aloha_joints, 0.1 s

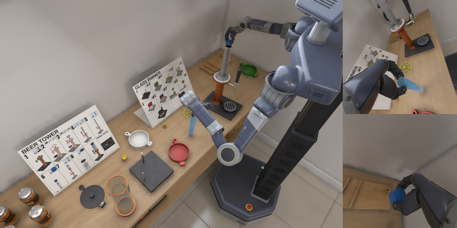R joints 73 71 -91 50 62 -42 23, 525 -634 195, 0 0 -100, 80 -60 0, 37, tips 15 20 124, 23 72 126, 7 72 125, -11 43 56, -22 42 51. L joints 65 48 -81 97 77 -78 -52, 433 173 224, 0 0 -100, -25 97 0, 23, tips 15 -26 124, 24 -64 125, 7 -64 125, -10 -40 58, -21 -40 53. Torso joints 723. Base. Camera 118 974 1196, 32 -57 -76, -87 -50 0
[1.136, 0.834, -1.408, 1.691, 1.341, -1.362, -0.904, 0.24, 0.015, -0.026, 0.124, 0.024, -0.064, 0.125, 0.007, -0.064, 0.125, -0.010, -0.040, 0.058, -0.021, -0.040, 0.053, 1.281, 1.237, -1.588, 0.877, 1.077, -0.732, 0.408, 0.38, 0.015, 0.020, 0.124, 0.023, 0.072, 0.126, 0.007, 0.072, 0.125, -0.011, 0.043, 0.056, -0.022, 0.042, 0.051, 0.723, 0.000, 0.000, 0.000]

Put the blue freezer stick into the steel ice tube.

[1.140, 0.828, -1.421, 1.687, 1.335, -1.351, -0.912, 0.09, 0.016, -0.041, 0.120, 0.023, -0.058, 0.124, 0.006, -0.058, 0.123, -0.010, -0.041, 0.057, -0.021, -0.041, 0.052, 1.281, 1.225, -1.586, 0.871, 1.069, -0.722, 0.405, 0.22, 0.020, 0.061, 0.108, 0.020, 0.048, 0.118, 0.006, 0.051, 0.117, -0.011, 0.044, 0.055, -0.021, 0.041, 0.052, 0.750, 0.000, 0.000, 0.000]
